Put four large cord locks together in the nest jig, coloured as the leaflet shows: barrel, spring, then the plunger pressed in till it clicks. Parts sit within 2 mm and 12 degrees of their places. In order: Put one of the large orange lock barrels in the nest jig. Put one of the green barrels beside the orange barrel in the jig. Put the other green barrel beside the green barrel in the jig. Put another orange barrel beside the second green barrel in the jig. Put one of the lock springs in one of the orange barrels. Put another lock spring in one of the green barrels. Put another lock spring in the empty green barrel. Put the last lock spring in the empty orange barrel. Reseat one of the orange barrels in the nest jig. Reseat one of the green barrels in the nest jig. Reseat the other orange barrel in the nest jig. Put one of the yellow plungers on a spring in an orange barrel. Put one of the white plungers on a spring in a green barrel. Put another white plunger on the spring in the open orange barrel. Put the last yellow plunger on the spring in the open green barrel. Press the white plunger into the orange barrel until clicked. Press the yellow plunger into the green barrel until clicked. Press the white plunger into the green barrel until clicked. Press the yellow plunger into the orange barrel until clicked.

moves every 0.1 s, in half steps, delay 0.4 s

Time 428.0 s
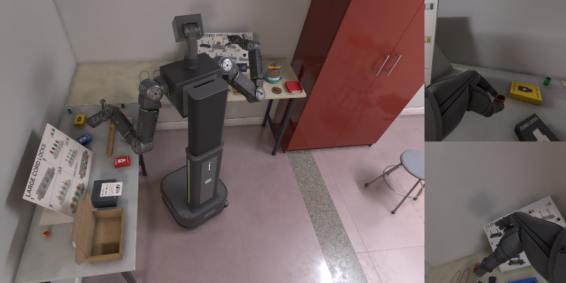C550 R540738659407532518518499598081t513490603i518589604m503590605r489590602l476588586e582774572 L337814542456576548576503564003t513472604i513452606m505462553r492465547l482465543e425792480

L623498538493548493500e519474455
L624504540494544494500e521480466
L611512534497534495500
L585516527498522497500
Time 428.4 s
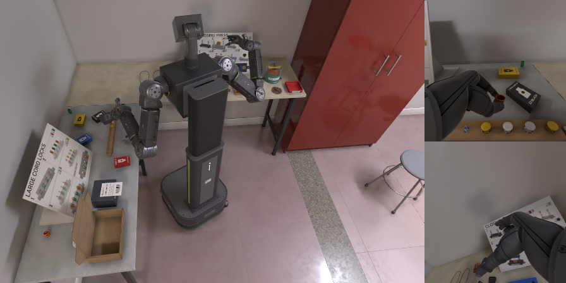C550 R540738659407532518518499598081t513490603i518589604m503590605r489590602l476588586e582774572 L361812549475579555592503538003t513472604i513452606m505462553r492465547l482465543e432786468

L556516517
L529514508
L512510504
hold
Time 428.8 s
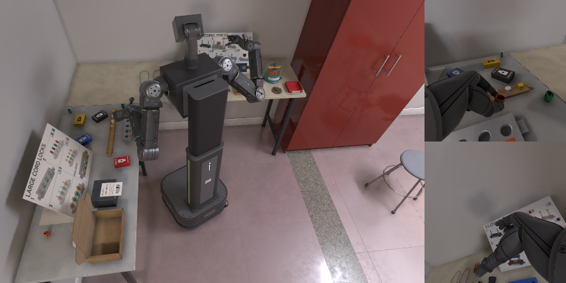C550 R540738659407532518518499598081t513490603i518589604m503590605r489590602l476588586e583774572 L381813555490582557599501516003t513472604i513452606m505462553r492465547l482465543e437784464

hold
hold
hold
hold
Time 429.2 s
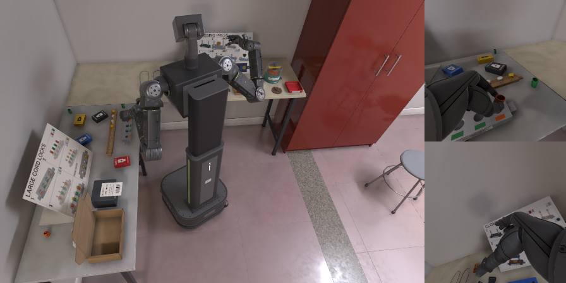C550 R541738659407532518518499598081t513490603i518589604m503590605r489590602l476588586e583774572 L386815557492582556599500513003t513472604i513452606m505462553r492465547l482465543e439784464

L497506495510496501500
L497512492520492502500
L496518490528488504500
L496518490529488505500
L497516492522492505500t500492498i501509497r499499500
L499512494
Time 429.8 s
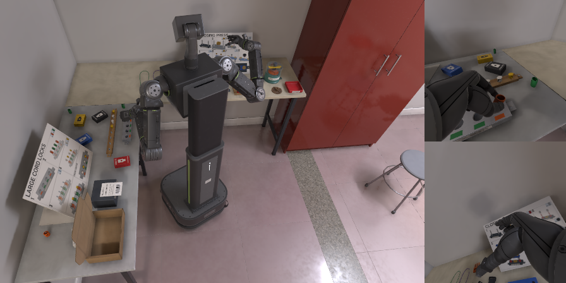C550 R541738659407532518518499598081t513490603i518589604m503590605r489590602l476588586e583774572 L386815557492582557599500514003t513472604i513452606m505462553r492465547l482465543e439784464

L499510498
L498508501
L499508503504498500500e501500502
L499506503510498501500
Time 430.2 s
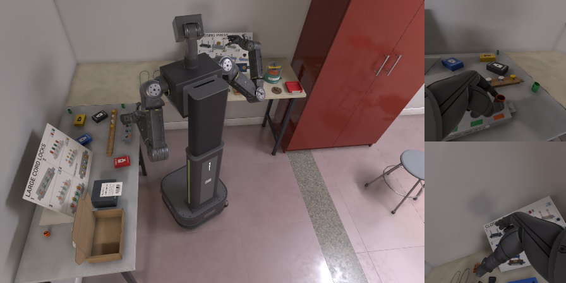C550 R541738659407532518518499598081t513490603i518589604m503590605r489590602l476588586e583774572 L385818556486571569598500520003t513473604i513452606m505462553r492465547l482465543e449783463

L499506498521500503500e512492493
L499506494528500506500e519488488
L499506491525500506500
L500506493e505490490
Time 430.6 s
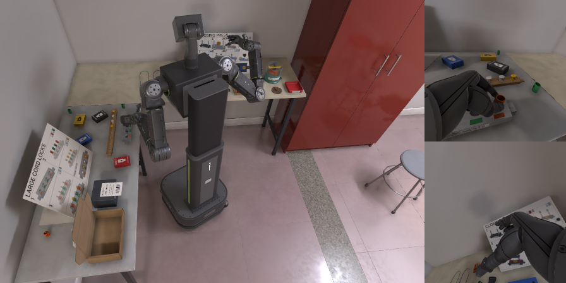C550 R541738659407532518518499598081t513490603i518589604m503590605r489590602l476588586e583774572 L385819556486570570598500520003t512473604i513453605m505462553r491464547l482465543e449783464

L501506494502500499500
L500506496492500498500
L500506496486500497500
L501506497485500498500t502493498i501507498
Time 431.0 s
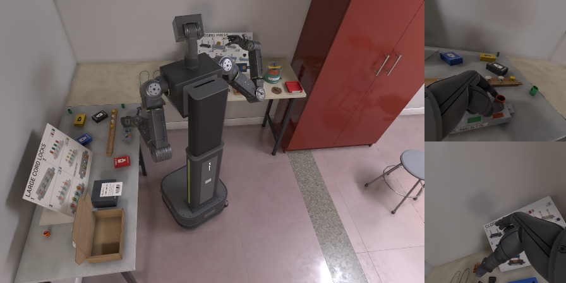C550 R541738659407532518518499598081t513490603i518589604m503590605r489590602l476588586e582774572 L385820556484559579598500521003t512473604i513453605m505462553r491464547l482465543e452781462

L501506497489500497500t501492497i501508497
Lt500491497
Lt499492498
Li502509497
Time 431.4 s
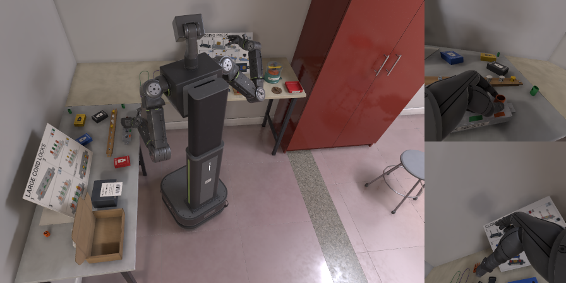C550 R541738659407532518518499598081t513490603i518589604m503590605r489590602l476588586e582774571 L385820556484562577598500521003t513473604i513453605m505462553r491464547l482465543e449781461

hold
hold
L500502496506500501500
L498502497511500503500t498494498i500507497
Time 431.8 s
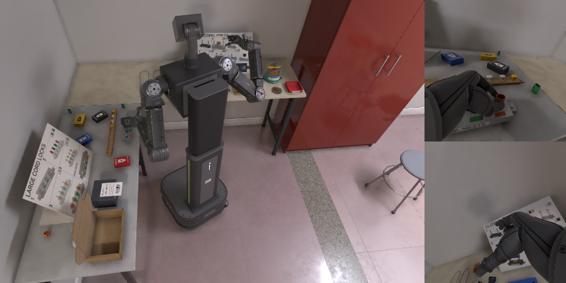C550 R541738659407532518518499598081t513490603i518589604m503590605r489590602l476588586e582774571 L385821556484565575598500521002t514472604i513452605m506462553r491464547l482465543e448781461

Lt500498499i500502499
L499504498507500500500t500501500i500499500
Li500498500
Lt500502500i500498500
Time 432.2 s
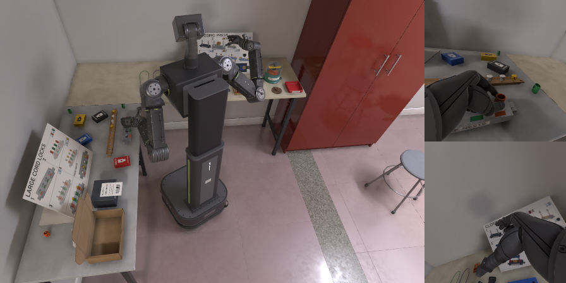C550 R541738659407532518518499598081t513490603i518589604m503590605r489590602l476588586e582774571 L385821555484564575598500520002t514472604i515452606m505462553r491464547l482465543e449781461

L499502498t500502500i500498500
Lt500506500i500493500m500500501r500501501l500501501
Lt499510500i499488500m500501504r500501504l500500502
Lt498507500m500502506r500501503l500501503
